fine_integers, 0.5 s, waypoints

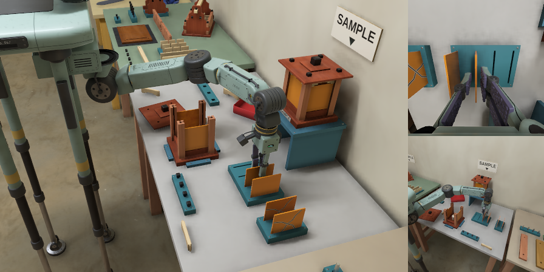R 648 -478 90, 0 0 -100, 1 100 0, 19. Base. Camera 204 -1265 859, 25 77 -59, 95 -30 2
64815,-47841,8985,115,31366,24,1897,0,0,0

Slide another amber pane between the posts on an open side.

64811,-47852,8953,117,31367,21,2,-1,8,1
